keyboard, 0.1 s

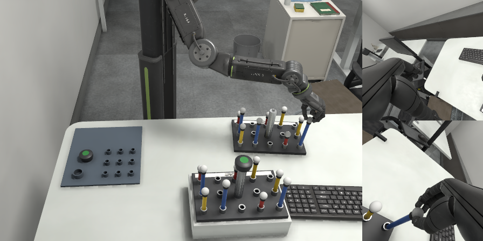R 458 796 962, 1 100 -1, 98 -1 -20, 13, tips 13 25 104, 20 51 105, 4 51 105, -9 36 47, -18 36 43. L 465 344 1148, 0 100 0, -89 0 46, 81, tips 13 10 103, 18 -89 104, 3 -90 105, -11 -90 102, -24 -88 86. Base. Camera 957, 0 64 76, 100 -1 0

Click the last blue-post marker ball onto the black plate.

R> x13
